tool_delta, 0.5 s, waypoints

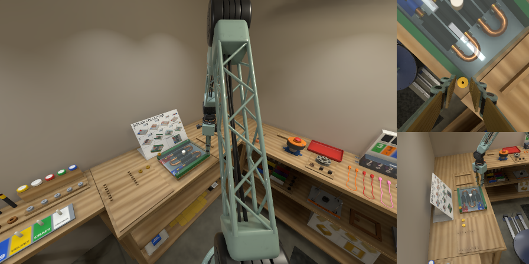R 73 667 806, 1 100 -1, 14 0 99, 37. Base. Camera 759, 0 53 85, 100 0 0

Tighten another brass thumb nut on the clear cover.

R500500500500500406500 B500500500
